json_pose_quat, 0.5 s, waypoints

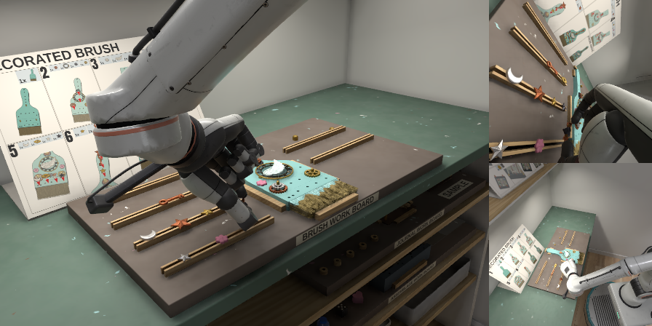R 473 -218 856, -44 -40 -80, 58 -81 9, 22, tips 24 37 155, 24 98 156, 9 63 94, -14 59 84, -31 58 76. Base. Camera 183 320 1205, 44 -80 -41, -89 -46 -4
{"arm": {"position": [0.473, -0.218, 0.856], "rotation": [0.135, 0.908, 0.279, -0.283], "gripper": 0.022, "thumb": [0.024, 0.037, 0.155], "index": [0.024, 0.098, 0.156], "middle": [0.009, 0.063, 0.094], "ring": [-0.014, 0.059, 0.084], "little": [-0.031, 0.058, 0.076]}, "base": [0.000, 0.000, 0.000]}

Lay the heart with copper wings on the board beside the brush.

{"arm": {"position": [0.450, -0.238, 0.856], "rotation": [0.213, 0.831, 0.382, -0.343], "gripper": 0.007, "thumb": [0.024, 0.039, 0.154], "index": [0.024, 0.095, 0.155], "middle": [0.009, 0.063, 0.095], "little": [-0.031, 0.058, 0.075]}}
